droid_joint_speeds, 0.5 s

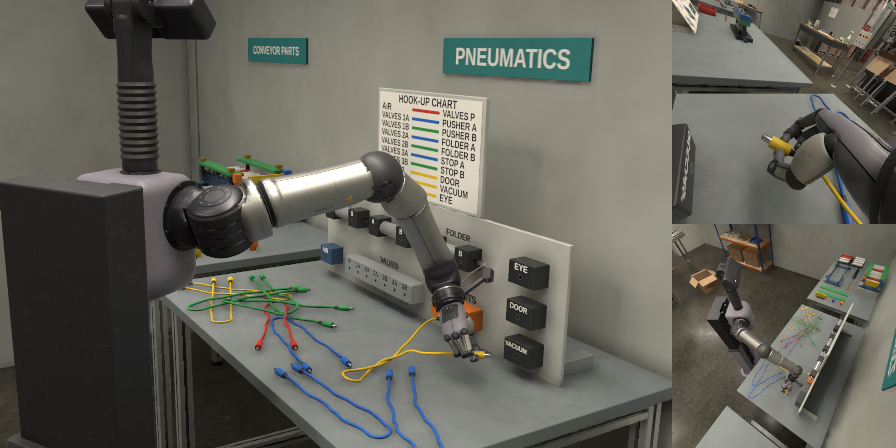R joints 115 42 7 75 108 76 11, 402 -500 902, 10 -48 -87, -98 -20 0, 3, tips 14 28 90, 16 48 92, 6 38 53, -8 36 47. Torso joints 825. Base. Camera -932 -947 1488, 85 48 -23, 50 -87 1

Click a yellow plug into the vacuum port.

[0.47, 0.10, -0.32, 0.59, -0.53, -0.32, -0.18, 1.00, 0.000, 0.000, 0.000, 0.000, 0.000, 0.000, 0.000, 0.000, 0.000, 0.000, 0.000, 0.000, -0.001, 0.000, 0.000, 0.000]
